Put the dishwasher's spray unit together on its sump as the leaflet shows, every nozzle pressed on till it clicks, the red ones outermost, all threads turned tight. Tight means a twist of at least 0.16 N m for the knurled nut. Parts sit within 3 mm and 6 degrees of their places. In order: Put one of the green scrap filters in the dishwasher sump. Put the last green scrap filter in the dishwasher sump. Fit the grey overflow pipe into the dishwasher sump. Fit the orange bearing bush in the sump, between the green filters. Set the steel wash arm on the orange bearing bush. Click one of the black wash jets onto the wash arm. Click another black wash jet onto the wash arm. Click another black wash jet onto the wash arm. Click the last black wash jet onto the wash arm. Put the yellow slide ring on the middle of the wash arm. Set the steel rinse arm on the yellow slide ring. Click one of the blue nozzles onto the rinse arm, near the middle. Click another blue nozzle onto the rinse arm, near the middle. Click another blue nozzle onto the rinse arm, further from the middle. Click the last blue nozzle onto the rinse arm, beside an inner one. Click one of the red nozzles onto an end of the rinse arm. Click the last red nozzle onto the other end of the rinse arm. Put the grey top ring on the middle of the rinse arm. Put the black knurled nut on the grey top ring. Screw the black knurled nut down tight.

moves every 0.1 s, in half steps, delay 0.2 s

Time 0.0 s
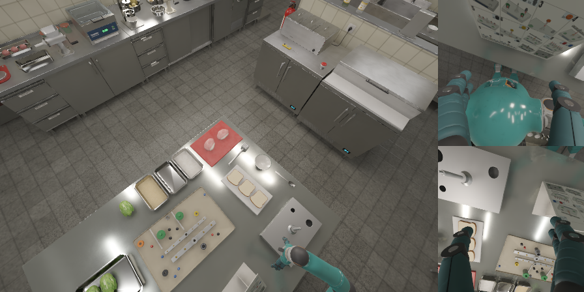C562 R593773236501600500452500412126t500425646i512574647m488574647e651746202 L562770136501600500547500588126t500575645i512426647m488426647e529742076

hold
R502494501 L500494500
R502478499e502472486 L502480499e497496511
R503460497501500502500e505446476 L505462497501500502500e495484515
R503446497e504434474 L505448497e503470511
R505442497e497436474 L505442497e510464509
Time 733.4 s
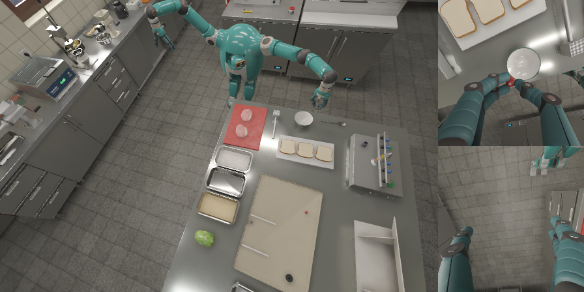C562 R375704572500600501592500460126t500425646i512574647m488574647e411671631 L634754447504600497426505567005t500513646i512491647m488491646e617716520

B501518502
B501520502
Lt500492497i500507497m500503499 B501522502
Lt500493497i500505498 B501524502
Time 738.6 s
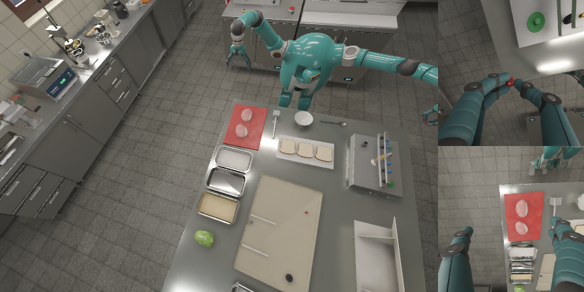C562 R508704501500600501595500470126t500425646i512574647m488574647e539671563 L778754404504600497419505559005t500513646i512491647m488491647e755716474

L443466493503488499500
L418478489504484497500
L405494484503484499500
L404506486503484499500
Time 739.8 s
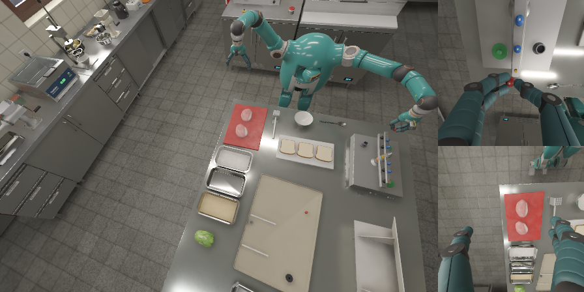C562 R507704501500600501595500470126t500425646i512574647m488574647e539671563 L734760397507600502406506534005t500513646i512491647m488491647e747719466

hold
hold
L494510495511502497500
L488520492520504492500
L488526494514504494500t500495498i500506497m500504498
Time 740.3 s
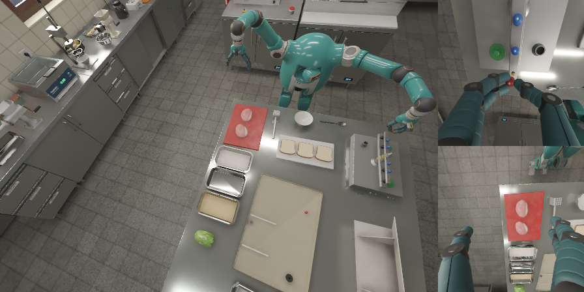C562 R508704501500600501595500470126t500425646i512574647m488574647e539671564 L733762397507600503406506533005t500513646i512491647m488491647e747721466

L496524498
L502520501
L502516501
L500514500
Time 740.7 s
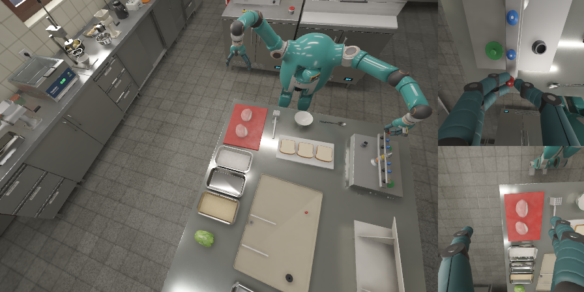C562 R507704501500600501595500470126t500425646i512574647m488574647e539671563 L732767396511599512407506535005t500513646i512491647m488491646e740723461

L498512499
L500508500t500494498i500505499m500502499
L502508501
L503506504
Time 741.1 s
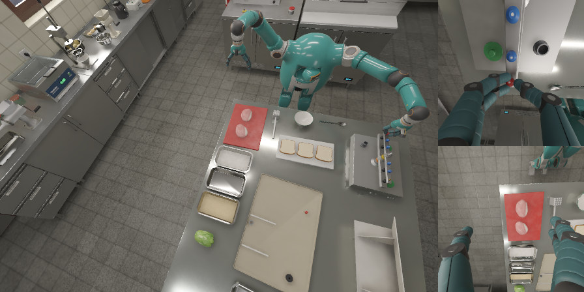C562 R507704501500600501595500470126t500425646i512574647m488574647e539671564 L732770396511599512407506535003t500512646i512493646m488491646e741724462

L503504506
L503504508
L503504508500500500500t500495498i500503499m500503499
L505504507489500503500t500494498i500504499m500504499
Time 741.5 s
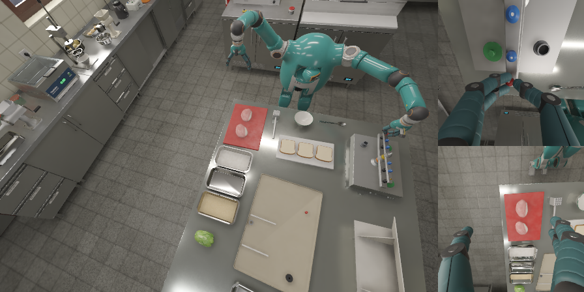C562 R507704501500600501595500470126t500425646i512574647m488574647e539671564 L732770397510599511407506535002t500512645i512493646m488491646e742724462

L507504508476498508500t500494497i500504498
L507504508470498509500t500495498m500503499
L503504506472500510500
L501504503483500507500
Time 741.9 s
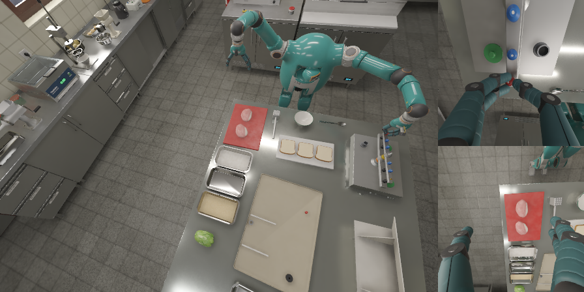C562 R507704501500600501595500470126t500425646i512574647m488574647e539671563 L732771397509599505407506535002t500511645i512493646m488491646e749724467

L500504500494500503500
L500504500
hold
L500504500
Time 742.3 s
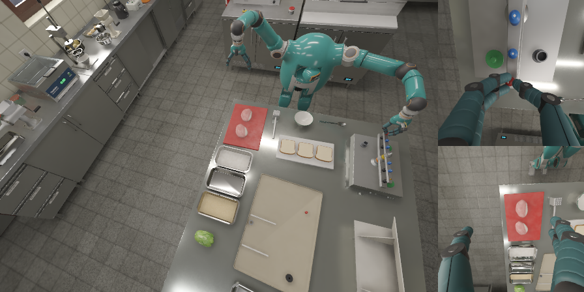C562 R508704501500600501595500470126t500425646i512574647m488574647e539671563 L733771398503599489406506534001t500511645i512493646m488491646e756723474

L499506497
L497508496
L499512497
L499516497
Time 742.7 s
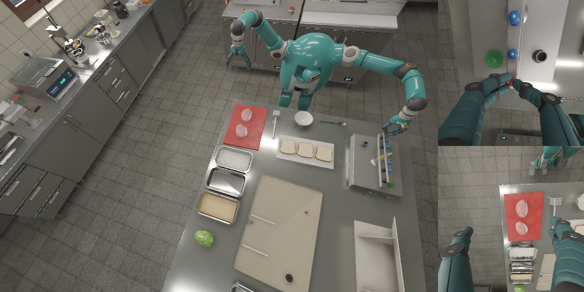C562 R508704501500600501595500470126t500425646i512574647m488574647e539671563 L733771398502599489406506534001t500511645i512493646m488491646e756723474

L499520497
L501522498
L501524498t500495498m500505499
L501526498
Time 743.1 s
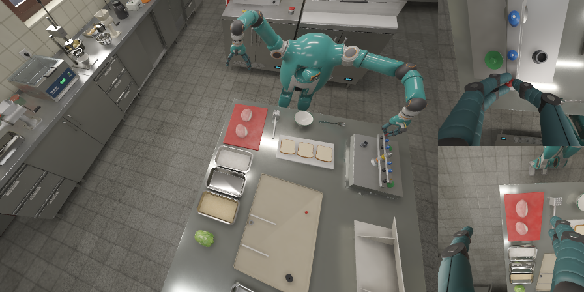C562 R507704502500600501595500470126t500425646i512574647m488574647e539671563 L732772398502599488406506534002t500510645i512493646m488490646e756723474

Lt500493497i500505498m500506498
hold
L501524498t500492497i500506498m500508497
Lt500491496i500507498
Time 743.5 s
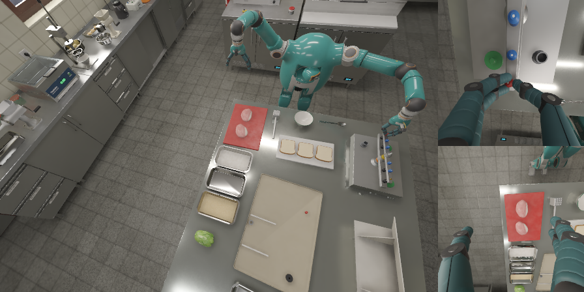C562 R507704502500600501595500470126t500425646i512574647m488574647e539671563 L732772398502599488406506533001t500510644i512493645m488490646e756724474

hold
L501526498t500489496i500508498m500510497
L501528498
Lt500488495i500509497m500511496
hold
Lt500486494i500511496m500512495
hold
L501526498504500500500
L502516496508500497500t500488495i500509497m500511496
L500504496513500496500t500490496i500508498m500510497
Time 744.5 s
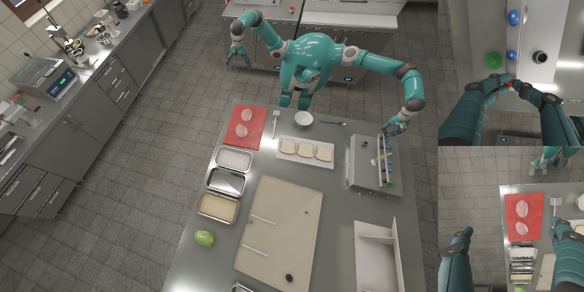C562 R507704502500600501595500470126t500425646i512574647m488574647e539671563 L732773398503599487406507533001t500510644i512494645m488490646e756724474

L499492497t500491497i500507498m500509497
L499480497m500508497
L501476498t500492497i500506498
L500482500t500495498i500504498m500505498
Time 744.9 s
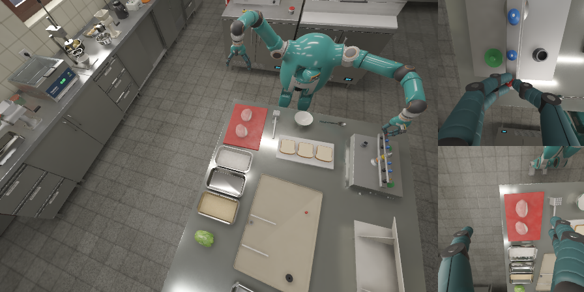C562 R508704501500600501595500470126t500425646i512574647m488574647e539671563 L732771397505600494406506534001t500510645i512494646m488490647e753724471

L498494499i500503498
L498500499
hold
hold
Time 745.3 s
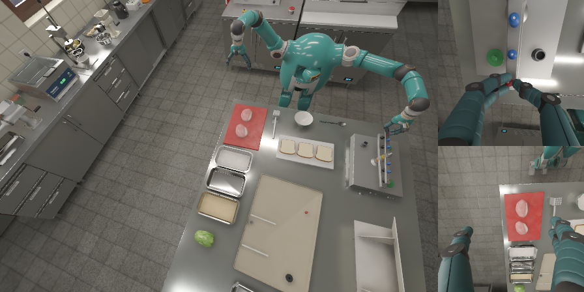C562 R508703501500600501595500470126t500425646i512574647m488574647e539671564 L732768397504600493406506534001t500511645i512493646m488490647e753723471

hold
hold
hold
L498504499
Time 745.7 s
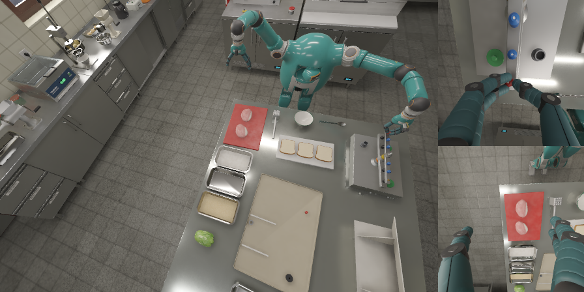C562 R508703501500600501595500470126t500425646i512574647m488574647e539671564 L732768397504600493406506534002t500511645i512493646m488490647e753723471

Li500504499
hold
Lm500504498
hold
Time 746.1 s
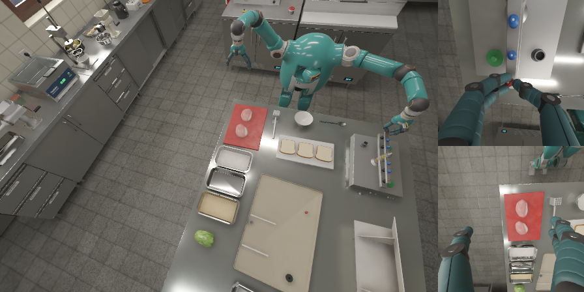C562 R508704501500600501595500470126t500425646i512574647m488574647e539671564 L732768397504600493406506534002t500511645i512493646m488490647e753723471

hold
L501490498505500498500
L501476498508500497500
L499470497510502498500
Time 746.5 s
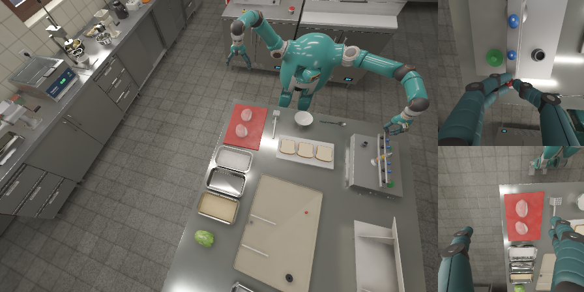C562 R508704501500600501595500470126t500425646i512574647m488574647e539671564 L732768397505600494406506534002t500510645i512493646m488490646e753723471

L499472497508500497500
L498484499505500498500
hold
L500502500501500498500
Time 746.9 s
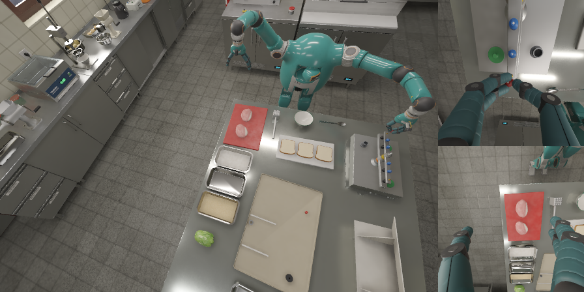C562 R508704501500600501595500470126t500425646i512574647m488574647e539671564 L732762397506600500406506534002t500510645i512493646m488490646e748721467

hold
L500500500
hold
hold
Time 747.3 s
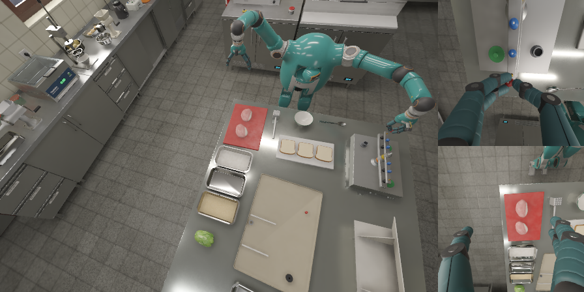C562 R508704501500600501595500470126t500425646i512574647m488574647e539671564 L732761397507600500406506534002t500510645i512493646m488490646e747721466

hold
L502500501
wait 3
L482490504497500501500
L459484510496500500500
L434498520491500500500
L416522527488500501500
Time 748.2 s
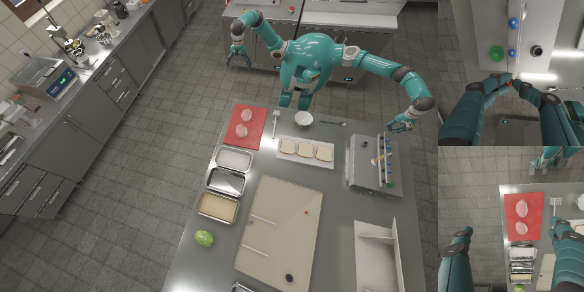C562 R508704501500600501595500470126t500425646i512574647m488574647e539671563 L732761397507600500406506534002t500510645i512493646m488490646e747720467

L413540529488500501500
L415550530488500501500t500494497i500506497
L418558532487500503500t500493497m500506498
L422562534487500503500t500492497
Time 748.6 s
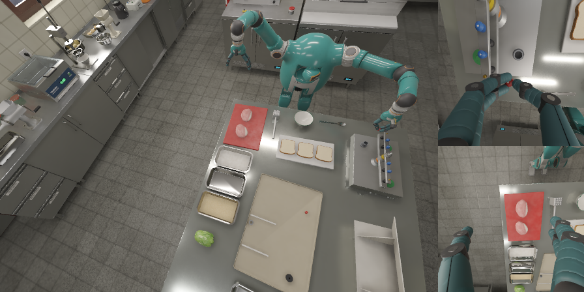C562 R508704501500600501595500470126t500425646i512574647m488574647e539671563 L714764402507599492406509534002t500510645i512493646m488490646e749722468

L427566532488502501500
L432572532488502501500
L436578532487500503500t500493497i500506497
L444582530486500502500t500496498i500504498m500504499e490532493
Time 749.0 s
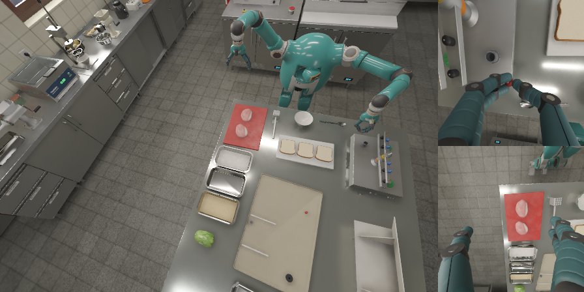C562 R508704501500600501595500470126t500425646i512574647m488574647e539671563 L697777409507598483407512534001t500510645i512494646m488490647e750727468

L453586525488500501500
L464586522488500501500
L477576513490500502500t500495498
L488558505
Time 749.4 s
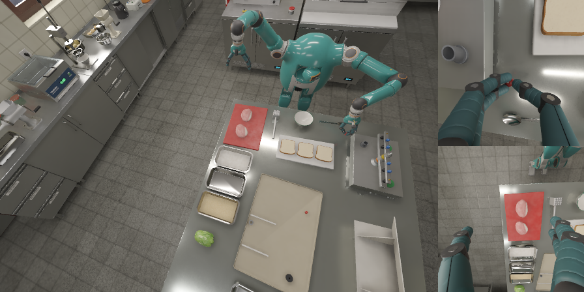C562 R508704501500600501595500470126t500425646i512574647m488574647e539671564 L685795416506596474407515533001t500510645i512494646m488490647e747735466

L496530503
L499510502
hold
hold
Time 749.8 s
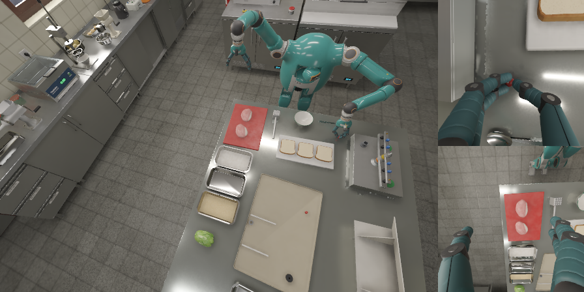C562 R508704501500600501595500470126t500425646i512574647m488574647e539671564 L682808418505595470407515532002t500510645i512493646m488490647e746742465

L503510499
L503518499
L502518501
L500512500
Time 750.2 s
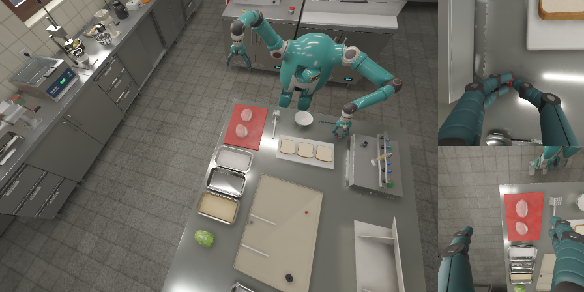C562 R508704501500600501595500470126t500425646i512574647m488574647e539671564 L682809418505595470407515532002t500510645i512493646m488490647e746742466

hold
hold
Lt500493497i500505498m500505498
Lm500506498
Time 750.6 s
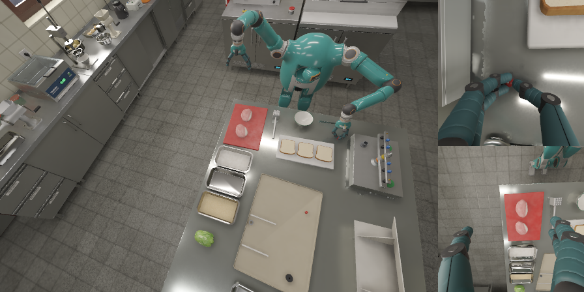C562 R508704501500600501595500470126t500425646i512574647m488574647e539671564 L682811418505595470407515532002t500510645i512494646m488490647e746743466

Lt500494497i500504498m500505498
Lt500498499i500501499m500502499
Lt500501500i500499500m500499500
Lt500503500i500498500m500497500
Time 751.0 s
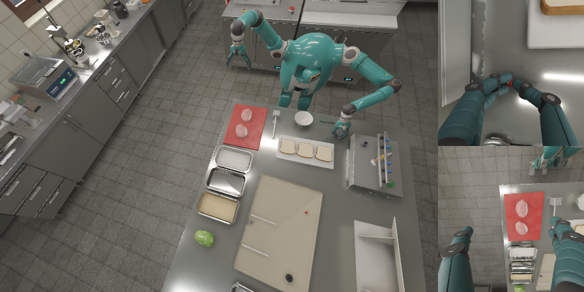C562 R508704501500600501595500470126t500425646i512574647m488574647e539671563 L682811418505595470407515532001t500510645i512494645m488490647e746743466

Lt500504500i500496500m500496500
Lt500504500i500495500m500495500
Lt500509500i500485501m500489500
Lt500508501i500483502m500489500
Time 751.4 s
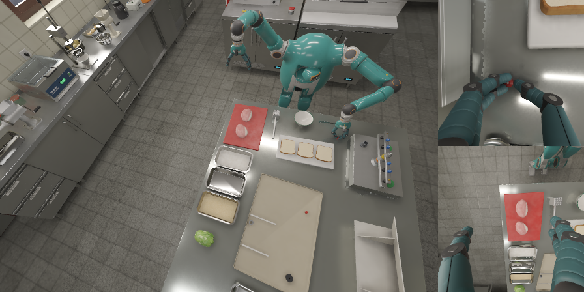C562 R508704501500600501595500470126t500425646i512574647m488574647e539671563 L682811418505595470407515532006t500513645i512493645m488488647e746743466

hold
Lt500505501i500496501m500498500
Lt500505501m500501500
Lt500505501i500502500m500502500
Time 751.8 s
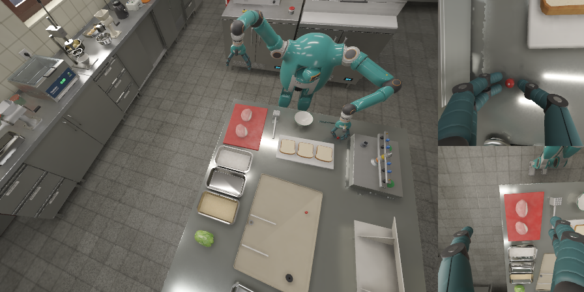C562 R508704501500600501595500470126t500425646i512574647m488574647e539671564 L682811418505595470407515532025t500519645i512478646m488477647e746743466

Lt500505501
Lt500505501
hold
L500500500
L500482500t500504502
L500464500503500499500
L499460497513500500500t500499500
L500470496524498501500t500497499
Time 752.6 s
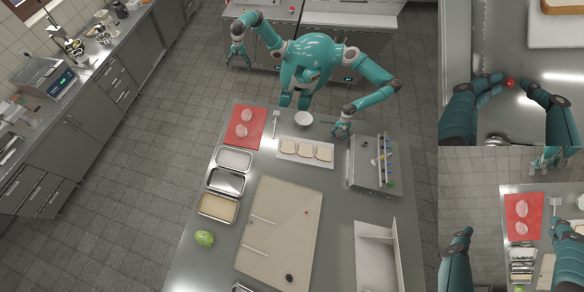C562 R508704501500600501595500470126t500425646i512574647m488574647e539671563 L682810418505595470407515532030t500525646i512478647m488478647e746743466

L502478496531498500500
L503482495530498500500
L500494496524498501500
L498506499517498502500
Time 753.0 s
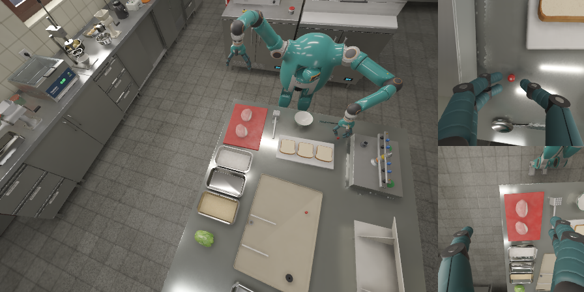C562 R508704501500600501595500470126t500425646i512574647m488574647e539671564 L682803417505599485406510533028t500524646i512478647m488478647e744739464

L500508500509500500500
hold
L500500500
hold
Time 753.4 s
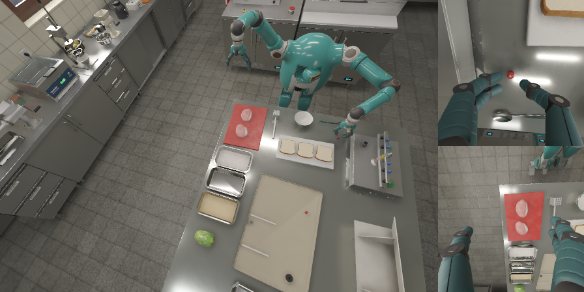C562 R508704501500600501595500470126t500425646i512574647m488574647e539671564 L682802417504600498406505533028t500523646i512478647m488478647e740740462

L500502500
L501514498
L502526496
L502534496
L501534498
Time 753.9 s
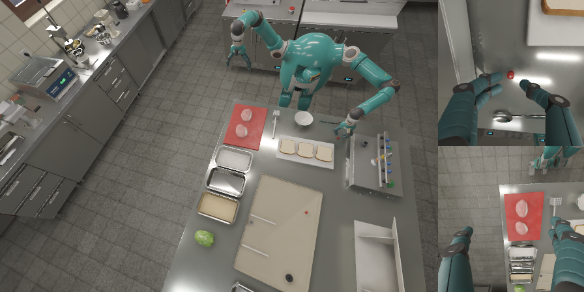C562 R508704501500600501595500470126t500425646i512574647m488574647e539671564 L682804417505600498406505533028t500523646i512478647m488478647e740740461

L500528500
L498518499
hold
hold
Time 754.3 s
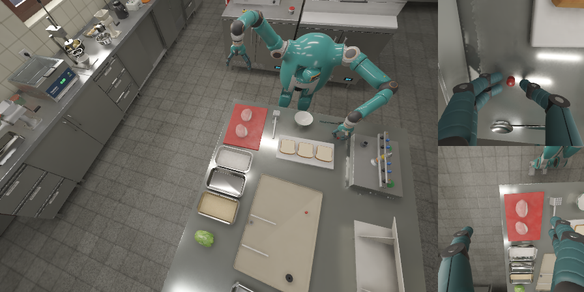C562 R508704501500600501595500470126t500425646i512574647m488574647e539671564 L683810417505600498406505533028t500523646i512478647m488478647e740744462

L502502501
hold
hold
Lt500499500
hold
L500506500
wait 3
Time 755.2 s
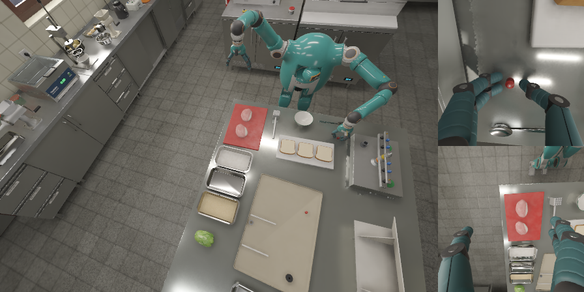C562 R508704501500600501595500470126t500425646i512574647m488574647e539671564 L682811417505600498406505533027t500522645i512478647m488478647e739744462

L502502501t500496500i500505500m500505500
L502498501
L502498501t500496500i500505500m500505500
Lt500496500i500505500m500505500
Lt500496500i500505500m500505500
Lt500496500i500505500m500505500
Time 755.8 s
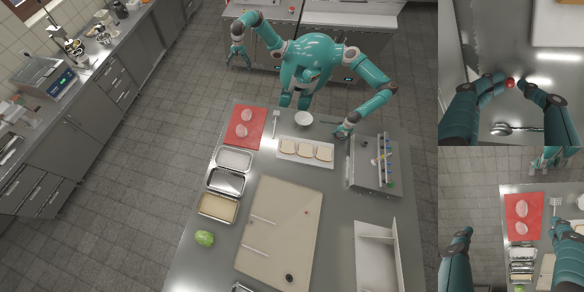C562 R508704501500600501595500470126t500425646i512574647m488574647e539671563 L683811417505600498406505533019t500518645i512482647m488482647e740744462

Lt500496500i500505500m500506500
Lt500496500i500505500m500506500
Lt500501500i500505500m500501500
Li500505500
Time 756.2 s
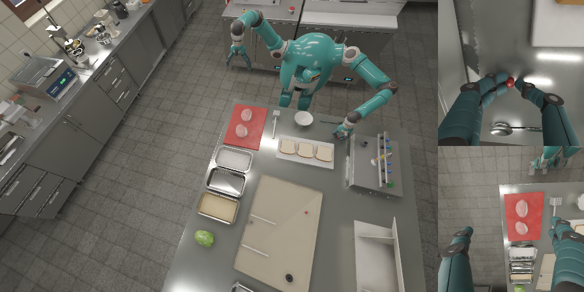C562 R508704501500600501595500470126t500425646i512574647m488574647e539671564 L683811417505600498406505533010t500515645i512487647m488487647e740744462

L500498500t500497499i500502499m500504498
L500490500t500492497i500502498m500506497
L500480500t500494499i500500499m500505499
L500462500t500495498i500502499m500504499
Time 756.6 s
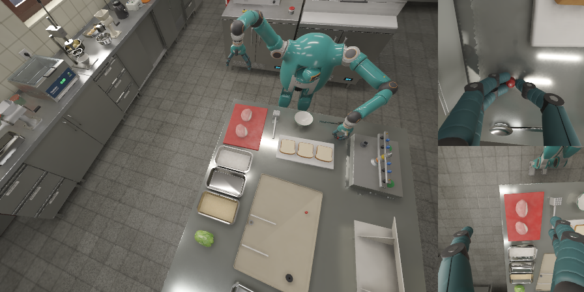C562 R508704501500600501595500470126t500425646i512574647m488574647e539671564 L683811417505600498406505533009t500516646i512491647m488488647e740744462

L500450500i500503499
L499448502
L499456502
L500472500
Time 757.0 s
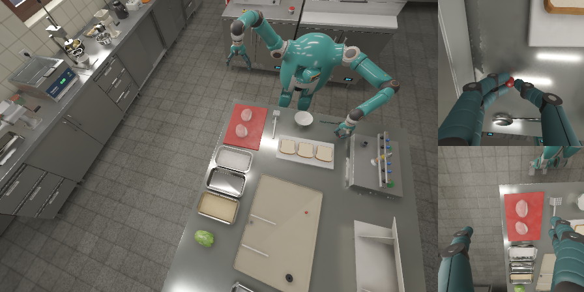C562 R508704501500600501595500470126t500425646i512574647m488574647e539671564 L683804417505600498406505533006t500513645i512490647m488490647e740740462

hold
hold
L500500500
L500496500
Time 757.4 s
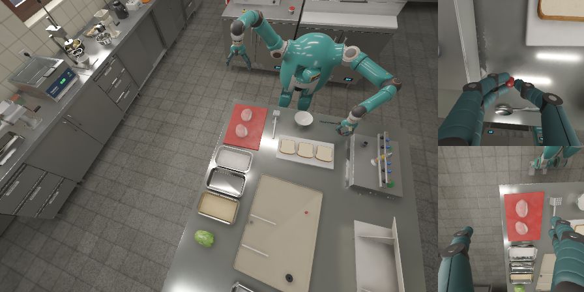C562 R508704501500600501595500470126t500425646i512574647m488574647e539671564 L683797417505600498406505533006t500513645i512490647m488490647e740738461

L505472498501500498500
L513446496
L529424488504500497500
L548414482506500497500
L562416476
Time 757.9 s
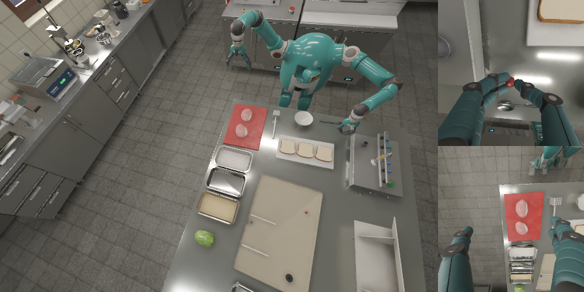C562 R508704501500600501595500470126t500425646i512574647m488574647e539671564 L684791417506600498406506533006t500513645i512490647m488490647e741735461

L572422470504500497500
L580430467505502496500
L583438466507502495500e505460507
L588446465e503458506
